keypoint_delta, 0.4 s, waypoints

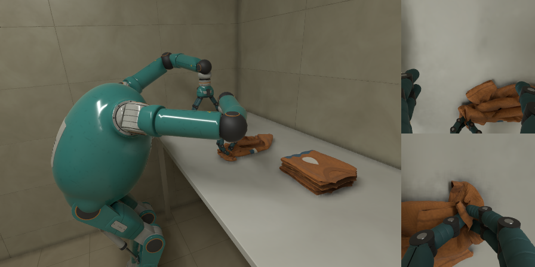R 99 450 982, 0 100 -1, -92 0 -40, 0, tips 0 -10 147, 12 5 148, -12 7 148. L 12 323 1175, 0 100 0, 92 0 40, 126, tips 0 75 145, 12 -74 147, -12 -74 147. Base. Camera 490, -2 34 94, 100 5 0

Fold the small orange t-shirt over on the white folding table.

R500493498t500529483i500477487m500478488 L502503497483499494516500507t500488500i500512500m500512500 B500500500
